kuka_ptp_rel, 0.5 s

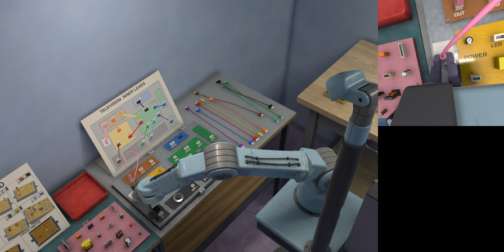R joints -61 59 -23 83 -45 21 84, 585 442 51, 64 0 -77, 0 -100 0, 10. Torso joints 573. Base. Camera -267 877 1343, 53 -46 -71, -71 -70 -7

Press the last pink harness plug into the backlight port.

PTP_REL {A1 -0.04, A2 0.01, A3 -0.05, A4 0.03, A5 -0.02, A6 -0.02, A7 0.07}
GRIP(20.3)
